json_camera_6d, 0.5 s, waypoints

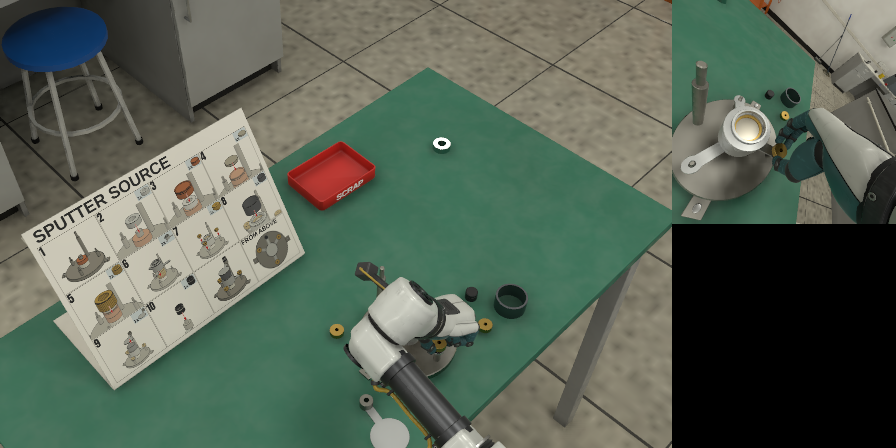R 167 191 1312, 1 67 74, 77 -47 42, 17, tips 15 31 124, 24 63 125, 7 62 125, -9 40 62, -21 39 56. Base. Camera 1166, -1 -67 -74
{"arm": {"position": [0.167, 0.191, 1.312], "rotation": [-0.632, -0.568, 0.527, 0.775, -0.474, 0.418], "gripper": 0.017, "thumb": [0.015, 0.031, 0.124], "index": [0.024, 0.063, 0.125], "middle": [0.007, 0.062, 0.125], "ring": [-0.009, 0.040, 0.062], "little": [-0.021, 0.039, 0.056]}, "base": [0.000, 0.000, 0.000]}

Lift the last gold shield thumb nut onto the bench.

{"arm": {"position": [0.167, 0.189, 1.311], "rotation": [-0.983, -0.127, 0.133, 0.183, -0.726, 0.663], "gripper": 0.002, "thumb": [0.017, 0.044, 0.120], "index": [0.022, 0.054, 0.123], "middle": [0.006, 0.055, 0.122], "ring": [-0.010, 0.041, 0.057], "little": [-0.021, 0.041, 0.052]}, "base": [0.000, 0.000, 0.000]}
